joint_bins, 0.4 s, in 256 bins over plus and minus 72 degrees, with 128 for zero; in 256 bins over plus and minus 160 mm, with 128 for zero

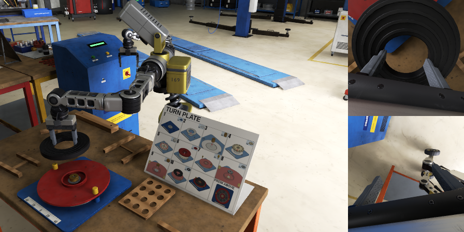R joints 92 77 -74 122 -80 104 -59, 341 -321 182, 1 0 -100, -97 -26 0, 104. L joints 96 97 -92 89 -91 93 -87, 314 579 113, 0 0 -100, 98 20 0, 79. Torso joints 414. Base. Camera -359 1551 793, 18 -87 -45, -98 -21 1

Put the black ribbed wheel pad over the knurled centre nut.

128 128 128 128 128 128 128 242 138 137 127 106 122 135 109 255 129 128 128 128
